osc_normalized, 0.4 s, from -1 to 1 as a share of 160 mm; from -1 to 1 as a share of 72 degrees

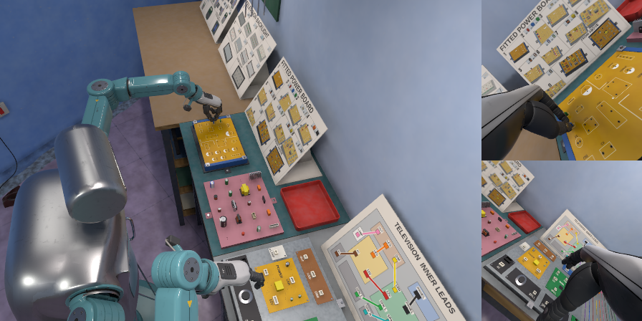R 403 -252 1120, 0 0 -100, 100 0 0, 96, tips 15 -12 123, 21 106 124, 4 106 125. L 538 521 907, 5 0 -100, -100 0 -5, 0, tips 15 -39 125, 17 -52 126, 6 -43 74. Base. Camera 318 -536 1916, 20 61 -76, 96 -28 3

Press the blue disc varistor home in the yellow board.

[0.000, 0.000, 0.000, 0.000, 0.000, 0.000, -1.00, 0.000, 0.000, 0.000, 0.000, 0.000, 0.000, 0.000, 0.000, 0.000, 0.003, 0.000, -0.071, 0.000, 0.000, 0.000, 1.00, 0.016, -0.137, -0.068, 0.029, 0.135, -0.074, 0.001, 0.000, -0.030, 0.000, 0.000, 0.000]
